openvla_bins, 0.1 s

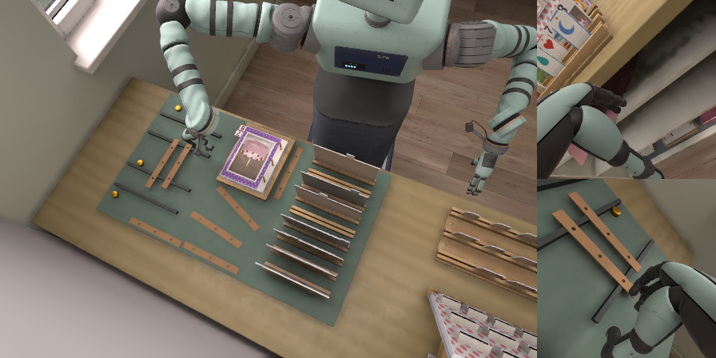R -210 -99 1142, 28 43 86, -86 -29 43, 30, tips 13 9 92, 13 67 92, 5 36 62. L 631 -5 1136, 10 37 92, 26 -91 33, 81, tips 13 10 103, 18 -89 104, 3 -90 105. Base. Camera 1832, -10 -37 -92

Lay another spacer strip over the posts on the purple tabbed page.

113 132 128 133 120 131 57 128 130 128 128 129 128 128 128 128 128 128 128 128 128 128 255 128 128 128 128 128 128 128 128 128 128 128 128
